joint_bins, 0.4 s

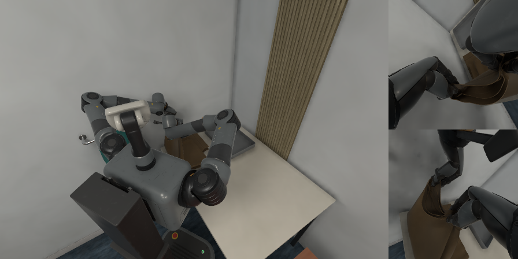R joints 102 18 -98 100 49 -66 116, 514 219 266, 10 15 -98, 98 13 12, 1, tips 18 34 124, 24 52 125, 6 51 126, -13 48 121. L joints 102 87 -115 117 75 -47 33, 580 313 268, -12 26 -96, -93 31 20, 0, tips 13 -36 123, 24 -48 124, 6 -49 125, -13 -47 121. Torso joints 657. Base. Camera -212 -367 1034, 65 40 -64, 47 -88 -8

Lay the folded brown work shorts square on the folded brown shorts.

123 134 124 122 128 138 120 0 128 128 128 128 128 128 128 128 128 128 128 128 124 106 131 108 136 128 128 1 128 128 128 128 128 128 128 128 128 128 128 128 128 128 128 128
